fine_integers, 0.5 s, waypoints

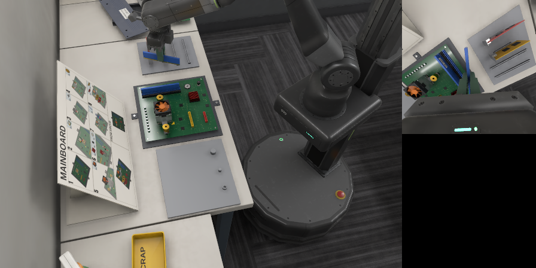R 451 -435 960, 0 0 -100, -79 -62 0, 5. Base. Camera 948 420 1882, -36 -45 -82, -79 61 1
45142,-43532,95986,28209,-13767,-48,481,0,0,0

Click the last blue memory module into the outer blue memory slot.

47961,-40910,93713,30150,-8714,30,0,13,-7,0
